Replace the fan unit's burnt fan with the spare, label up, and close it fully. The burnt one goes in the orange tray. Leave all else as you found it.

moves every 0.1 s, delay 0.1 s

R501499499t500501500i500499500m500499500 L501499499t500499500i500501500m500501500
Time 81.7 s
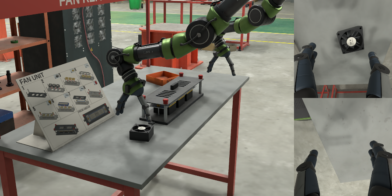C520 R601647762500600500419500558126t500425646i512574647m488574647e636564707 L486647600500600500581500442126t500575645i512426647m488426647e550564585

R501500497500498501500t500509500i500491500m500491500 L502499500501502500500t500491500i500509500m500509500
R500500495500495502500t500512500i500488500m500488500 L502498502502505501500t500488500i500512500m500512500
R498502490499489504500t500511500i500489500m500489500 L503497505504511501500t500489500i500511500m500511500
R497504484498483506500t500510499i500490499m500490499 L505496507506518501500t500489500i500511500m500511500
R498506473497474507500t500511500i500489500m500489500 L511495505508528500500t500489500i500511500m500511500
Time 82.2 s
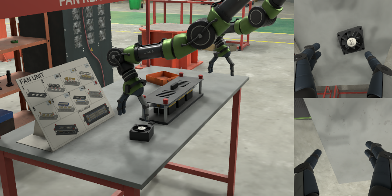C520 R600648761498600500416499554109t500436646i512562647m488562647e637565705 L486647601500600502578502438110t500564646i512437647m488437647e551565585

R499506463495465508500t500511500i500489500m500489500 L518494502509536499500t500489500i500511500m500511500
R503503452494456508500t500505500i500497500m500497500 L529491496509544497500t500499500i500500499m500500499
R509498444493450508500t500518500i500487500m500487500 L539488490507550496500t500488500i500509500m500509500
R513491441493447506500t500502500i500498500m500498500 L547485487504553494500t500497500i500504500m500504500
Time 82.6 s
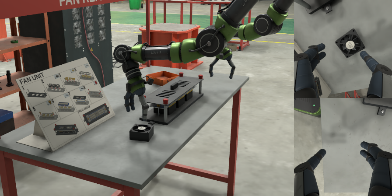C520 R600650751491599492402493521086t500448646i512551647m488551647e642574694 L490645602503599511551508414088t500553646i512448647m488448647e561572583

R516484442494446503500t500517499i500486500m500486500 L552482487501553493500t500489500i500510501m500510501
R514478451496450501500t500495500i500502500m500502500 L549480490498548493500t500475496i500521498m500521498
R512476461497457499500 L542481495497541494500t500502500i500499500m500499500
R508478473499467499500t500491500 L531484498496532495500t500508500
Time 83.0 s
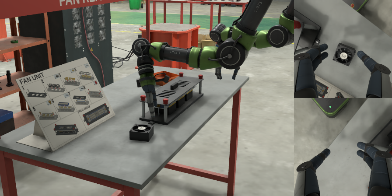C520 R604645732494598481408487462066t500460646i512542647m488542647e653584676 L506640599516598509494510401066t500541646i512458647m488458647e578582578

R505484482499477499500 L521488500497522497500
R503490490500487499500 L513492501498513498500
R501494495500494500500 L507496500499506499500
hold
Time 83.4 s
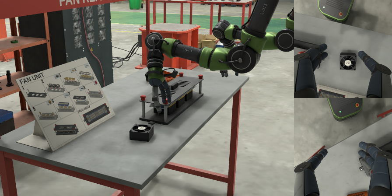C520 R606639724502598479424488436079t500451646i512547647m488547647e658586669 L515635598522598500465507407079t500548646i512453647m488453647e586585577

R501499499
hold
R501500500500500500500
hold
R501499500
L501499500
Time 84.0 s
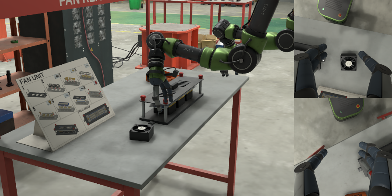C520 R606639724502598479426488434080t500451646i512547647m488547647e659586669 L515635598522597499464507407080t500549646i512452647m488452647e587585577

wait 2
R501499499 L501498499
R501494499e499494501 L501493499e499494500
R501487499e499487501 L501487499e499487500
R501482499e499481501 L501482500e499481501
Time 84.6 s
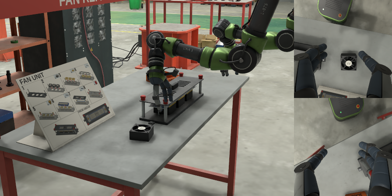C520 R606638724502598479426488434080t500451646i512547647m488547647e659586669 L515634598522597499464507407080t500549646i512452647m488452647e587585577

R501483499e499482501 L501483500e499483501
hold
L501495499
hold
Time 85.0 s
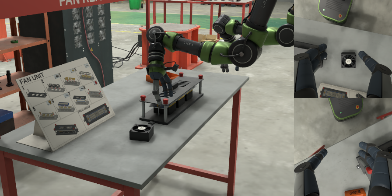C520 R607633724502598479426488434080t500451646i512547647m488547647e659581669 L516629598522597499464507407080t500549646i512452647m488452647e587579577

hold
R501499495501497500500t500505500i500495500m500495500 L507500501500502501500t500495500i500505500m500505500
R502498490501494501500t500511500i500489500m500489500 L514500504500505501500t500489500i500511500m500511500
R503496479503489501500t500511500i500489500m500489500 L528500509501510503500t500489500i500511500m500511500
R503492470505483502500t500511500i500489500m500489500 L540497515502515505500t500489500i500512500m500512500
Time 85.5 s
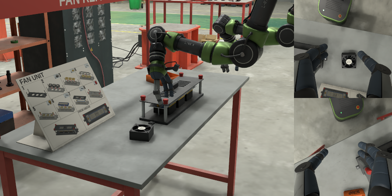C520 R606633723503598480427488432072t500455646i512544647m488544647e660581668 L517629599522598498462507408072t500545646i512456647m488456647e589580577

R503487460508476503500t500504500i500498500m500498500 L553491522503523509500t500496500i500503500m500503500
R503481455510471505500t500510498i500492499m500492499 L560484527504529511500t500490498i500508499m500508499
R504478457511470505500t500503500i500496500m500496500 L558482527505532512500t500497500i500504500m500504500
R505477463510473505500t500505500i500495500m500495500 L550483523505530511500t500495500i500505500m500505500
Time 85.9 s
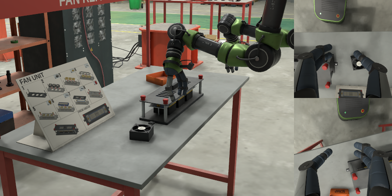C520 R607630712504599488446492416053t500465646i512535647m488535647e669583659 L532627606513599497441505419053t500535646i512465647m488465647e604583570

R504482473508479504500t500508499i500494499m500494499 L536488516505524508500t500491499i500507499m500507499
R502487482505485503500t500521494i500484496m500484496 L523493511503517505500t500478493i500517496m500517496
R501493491t500505499i500496499m500496499 L512497506502509503500t500501500i500501500m500501500
Rt500494502i500503501m500503501 L505499503501504501500t500507502
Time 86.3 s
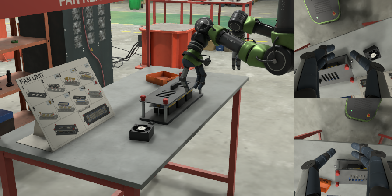C520 R609623702500600499471499404033t500476644i512526646m488526646e681583653 L545623612501600499420500440031t500523644i512475646m488475646e615583560

R501499499500499500500
hold
Rt500497500
hold
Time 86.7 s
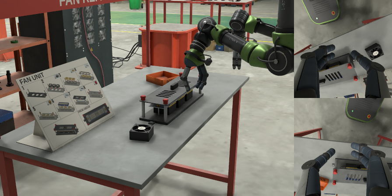C520 R608623701500600500474500404040t500471646i512528646m488528646e683583652 L546623613500600500418500443041t500530646i512472647m488472647e616583559

hold
hold
R501499499
hold
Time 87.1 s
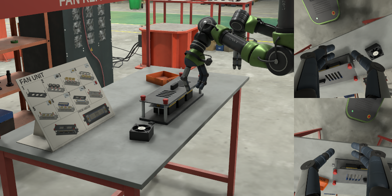C520 R609623701500600500474500404042t500470645i512529647m488529647e683583652 L546623613500600500418500443041t500530646i512472647m488472647e616583559

hold
hold
B503499501
B512495506
B524490512
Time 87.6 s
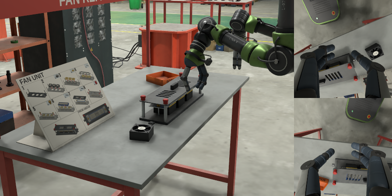C520 R609622701500600500474500404042t500470645i512529647m488529647e683583652 L546622613500600500418500443041t500530646i512472647m488472647e616583559

B536486517
B546482521
B553480524
B555479526
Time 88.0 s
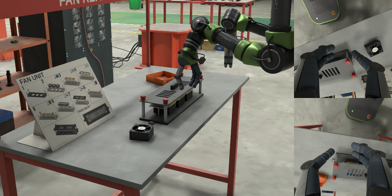C520 R596622710500600500478500402042t500470645i512529647m488529647e672583666 L538622619500600500420500439041t500530646i512472647m488472647e610583570

B553480525
R502499497 B548481523
B539485519
B528489513
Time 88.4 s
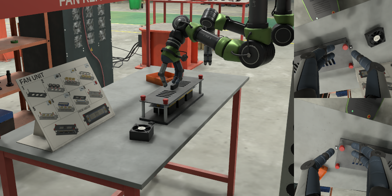C520 R574623726500600499485499401042t500470645i512529647m488529647e654583686 L522623632500600500425500434041t500530646i512472647m488472647e599583586

B515494507
hold
hold
L502499497
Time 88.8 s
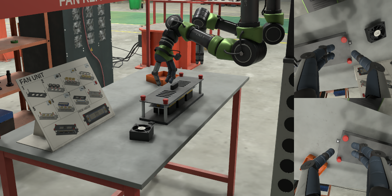C520 R566623731500600499488500401042t500470645i512529647m488529647e647583693 L517623635500600500427500432041t500530646i512472647m488472647e595583591

hold
hold
hold
hold
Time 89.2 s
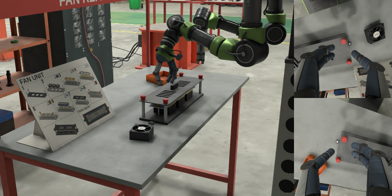C520 R567622730500600500488500401042t500470645i512529647m488529647e647583693 L518622634500600500427500432041t500530646i512472647m488472647e595583591

hold
hold
hold
hold
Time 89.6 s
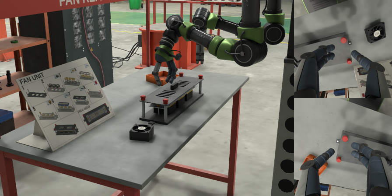C520 R567623730500600500488500401042t500470645i512529647m488529647e647583693 L517623635500600500427500432041t500530646i512472647m488472647e595583591

hold
hold
hold
hold
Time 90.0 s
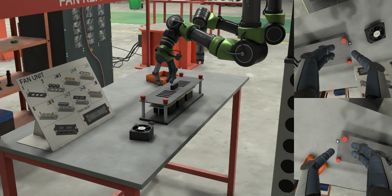C520 R567623730500600500488500401042t500470645i512529647m488529647e647583693 L517623635500600500427500432041t500530646i512472647m488472647e595583591

hold
hold
hold
R502508498 L502508498
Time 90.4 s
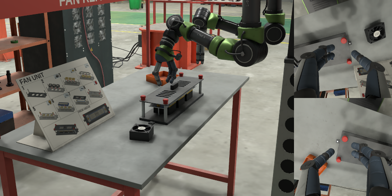C520 R567622730500600500488500401042t500470645i512529647m488529647e647583693 L517623634500600500427500432041t500530646i512472647m488472647e595583591

R503517496 L502517497
R504528494 L504528494
R505534493500501500500 L504534494
R504538494 L504538495
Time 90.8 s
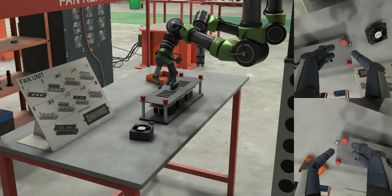C520 R567627729500600500488500401042t500470645i512529647m488529647e648583693 L518627634500600500427500432041t500530646i512472647m488472647e596583590

R503537496 L502537497
R502531498 L501531498
R501522499 L501522499
R501513499 L501513500
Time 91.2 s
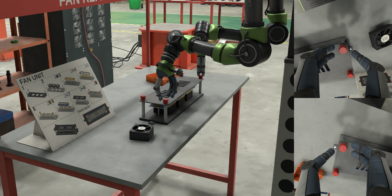C520 R568639728501600500487500401042t500470645i512529647m488529647e650582693 L518639633500600500427500432041t500530646i512472647m488472647e597582589

hold
hold
L501499499
hold
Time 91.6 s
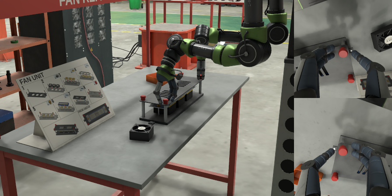C520 R568643728500600500487500401042t500470645i512529647m488529647e650582693 L518643633500600500427500432041t500530646i512472647m488472647e597582589

hold
hold
Rt500504500i500496500m500496500 Lt500495500i500504500m500504500
Rt500512500i500488500m500488500 Lt500487500i500512500m500512500
Ri500488500m500488500
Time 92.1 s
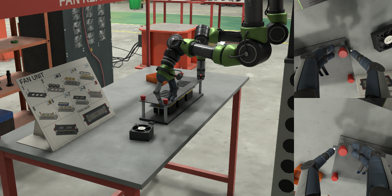C520 R568643728500600500487500401041t500470645i512528647m488528647e650582692 L518643632500600500427500432040t500529646i512472647m488472647e597582589

Rt500512500i500488500m500488500 Lt500488500i500512500m500512500
Rt500504499i500497499m500497499 Lt500495498i500503499m500503499
Rt500514494i500490496m500490496 Lt500485493i500509496m500509496
Rt500525486i500483491m500482491 Lt500476486i500515492m500516492
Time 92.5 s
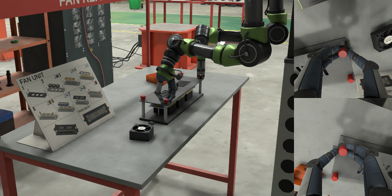C520 R568643728500600500487500401018t500481646i512516647m488516647e650582692 L518643632500600500427500432017t500518646i512484647m488484647e597582589

Rt500532480i500477488m500476488 Lt500471483i500519490m500520490
Rt500531481 Lt500469481i500521490m500522489
Rt500532481i500478489m500475488 Lm500523489
Rt500531482i500478490 Li500521490
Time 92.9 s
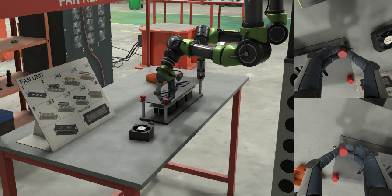C520 R568643728500600500487500401012t500484643i512513644m488514645e650582692 L518643632500600500427500432013t500516644i512487644m488485645e597582589

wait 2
R501495498 L502495501
R500493498 L502492501
R500489499 L502489501
R501487499 L502487501
R501486499 L502486500500501500500
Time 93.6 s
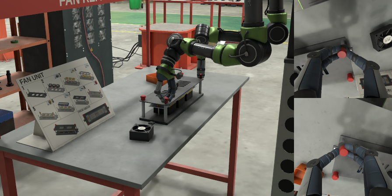C520 R568641728500600500487500401012t500484643i512513645m488515645e650582692 L518641632500600500427500432012t500515643i512486644m488485645e597582589

R501486499 L501486500t500472484i500522489m500525488
R500490500 L500490500
R500494500
Rt500530483i500477489m500474487
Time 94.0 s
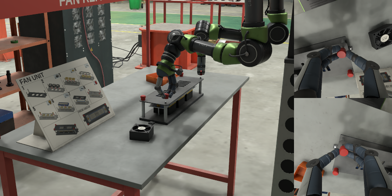C520 R568637728500600500487500401012t500485643i512513645m488515645e650582692 L519637633500600500426500432012t500514643i512486645m488484645e598582589

hold
hold
R501495499 L501494499
R503490501 L501489497500498500500
R510486509 L500485485500491500500
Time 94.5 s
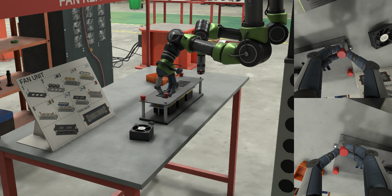C520 R568636728500600500487500401012t500485643i512513645m488515645e650582692 L518636633500600500426500433012t500514643i512486645m488484645e597582589

R521486519 L500486470500481500500
R534491532 L499490453500470500500
R542500540 L499497443500462500500
R538518537 L499511442500461500500
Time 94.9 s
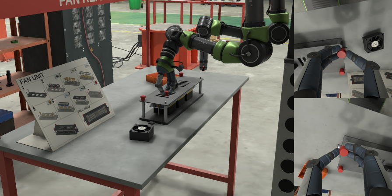C520 R573632733500600499487499401012t500485643i512513645m488515645e653582690 L518632625500600500439500421012t500514643i512486645m488484645e599582589

R528536527 L499527448499465500500
R515551514 L499544464499477500500t500473485i500523489m500526487
R507557506 L499555480499488500500
R502558501 L500561493
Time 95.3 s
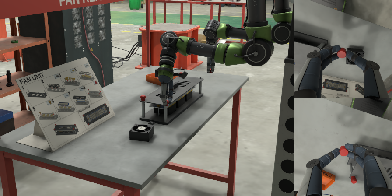C520 R583644744500600499487499401012t500485643i512513645m488515645e656581685 L518641607500600501476501403012t500515643i512486645m488484645e601582591

R501554500 L501560498
R501545499t500529484i500476488m500473486 L502551500
R501534500 L502540500
R501523499 L501527500
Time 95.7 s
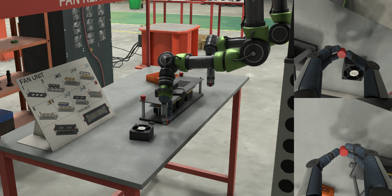C520 R584660744501600499487500401012t500485643i512513645m488515645e654582686 L517659606501600500478500402012t500515643i512486645m488484645e599582592

R501515499 L501518499
L501509499
R501503500
L501501500
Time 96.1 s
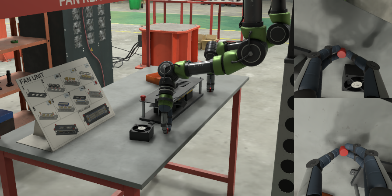C520 R584666744500600500487500401012t500485643i512513645m488515645e652582687 L518666606500600500478500402012t500515643i512486645m488484645e597583593

hold
hold
Rt500523489i500482491m500479490 Lt500479491i500518492m500520491
Rt500508497i500493497m500492497 Lt500493498i500506498m500507498
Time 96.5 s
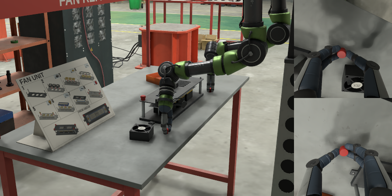C520 R584666744500600500487500401012t500485643i512513645m488515645e652582687 L518666606500600500478500402012t500515643i512486645m488484645e597583593

Rt500499500i500501500m500501500 Lt500501500i500499500m500499500
Rt500498500i500502500m500502500 Lt500501499i500498500m500498500
Rt500497500i500503500m500503500 Lt500502499i500497500m500496500
Rt500497500i500504500m500504500 Lt500503499i500496500m500496500
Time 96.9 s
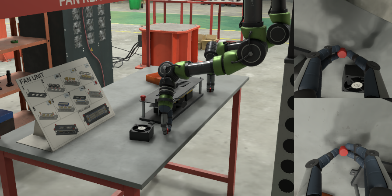C520 R584666744500600500487500401017t500482644i512515645m488517646e652582687 L518667606500600500478500402017t500518644i512485645m488483645e597583593

Rt500489501i500513501m500512501 Lt500511501i500488501m500489501
Lt500511502i500488502
Rt500492501 Li500491501
Rt500497501i500504501m500503500 Li500496501
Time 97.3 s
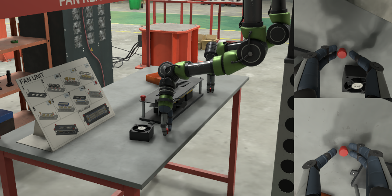C520 R584667744500600500487500401034t500474644i512524646m488526646e652582687 L518667606500600500478500402034t500526644i512475646m488475646e597583593

R500497499i500502501m500501500 L501497499
R500485499 L501485499
R501470499 L501469499
R501455500t500499500 L501453500
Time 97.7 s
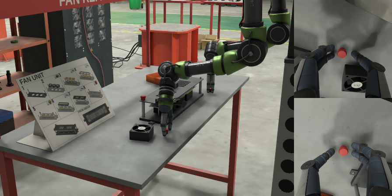C520 R583665744500600500487500401041t500470645i512529647m488529646e653582687 L518666606500600500478500402041t500529645i512471647m488472646e598583593

R502445499 L501442500
R500439499 L500436501
R496438499 L497435506500502500500
R480444498500500500500 L489444521500509500500
